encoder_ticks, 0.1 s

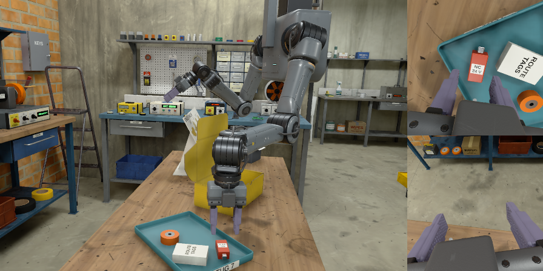R joints 8 22 -23 130 5 -84 26, 525 -180 338, 77 0 -64, 0 -100 0, 94. L joints 16 16 39 71 29 -94 16, 386 621 76, 0 -1 -100, 100 -5 0, 49. Torso joints 592. Base. Camera 551 1394 482, -13 -97 -20, -99 12 3
2143,2296,1782,3525,2106,1094,2349,94,2227,2230,2494,2858,2382,975,2231,49,592,0,0,2048

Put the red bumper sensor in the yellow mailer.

2143,2296,1782,3526,2106,1094,2349,94,2244,2219,2517,2803,2370,1033,2225,47,592,0,0,2048
